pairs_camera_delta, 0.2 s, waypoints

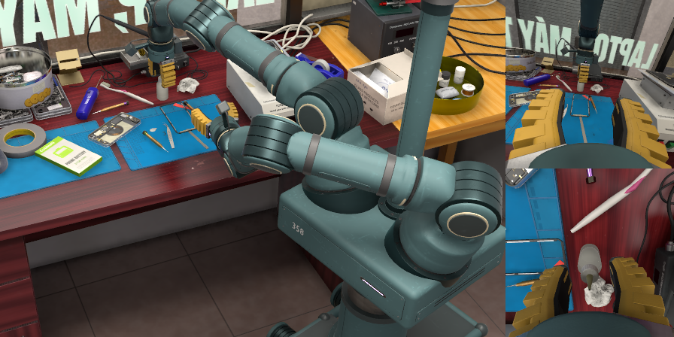R -249 -251 2309, -4 79 62, -53 -54 65, 46. L -96 -133 2005, -38 -58 72, 92 -21 32, 54. Camera 2053, 3 -79 -62

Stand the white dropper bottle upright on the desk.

R: position x=+1 y=-3 z=-3 grip=+13 | L: rotation rx=+0.1 ry=-0.1 rz=+0.0 grip=-1
